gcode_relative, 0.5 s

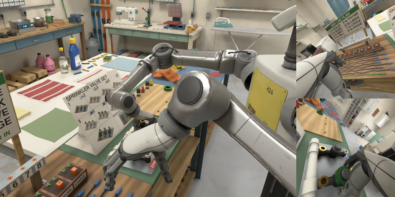R 538 -214 905, 0 1 -100, -90 -44 0, 64, tips 12 11 134, 26 91 136, 7 91 135, -11 43 71. L 560 335 1178, 0 0 -100, -100 0 0, 104, tips 9 10 133, 25 -112 135, 6 -113 135, -11 -113 131. Base. Camera 560 716 1567, -4 -89 -46, -100 4 1

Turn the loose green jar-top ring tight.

T1 G91 G1 X-0.2 Y0.2 Z0.0 A0.2 B-0.1 C58.7 S63.9
T2 G91 G1 X0.0 Y0.4 Z-0.1
